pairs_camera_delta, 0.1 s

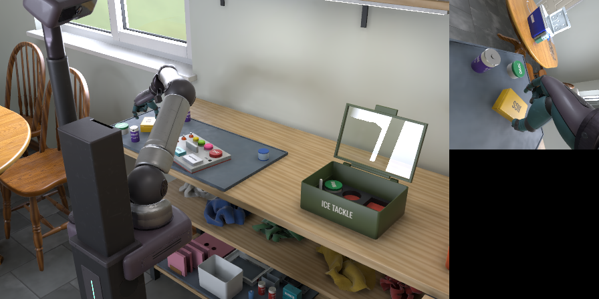R -320 -135 2129, 5 69 72, -100 -1 8, 45, tips 15 5 124, 15 88 126, 6 43 74, -10 41 66, -21 39 60. Base. Camera 879, -2 -90 -44

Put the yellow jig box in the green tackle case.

position x=+2 y=+0 z=-1 grip=+1 thumb thumb_x=+0 thumb_y=+0 thumb_z=+0 index index_x=+0 index_y=+0 index_z=+0 middle middle_x=+0 middle_y=+0 middle_z=+0 ring ring_x=+0 ring_y=+0 ring_z=-1 little little_x=+0 little_y=+0 little_z=+0 | base forward=+0 left=+0 turn_left=+0.0
